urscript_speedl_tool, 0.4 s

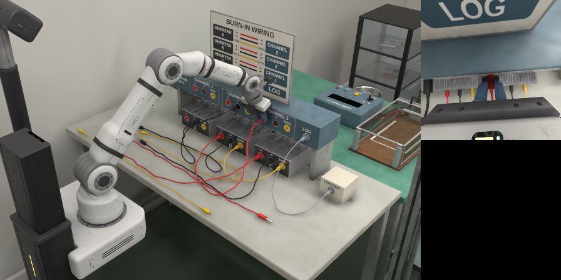R 199 976 1723, 30 90 32, 71 1 -70, 14. Camera 1173, 0 53 85, 100 1 0

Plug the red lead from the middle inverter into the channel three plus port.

speedl(in_tool([0.000, 0.000, 0.000, 0.00, 0.00, 0.00]), a=5)
rq_move(188)
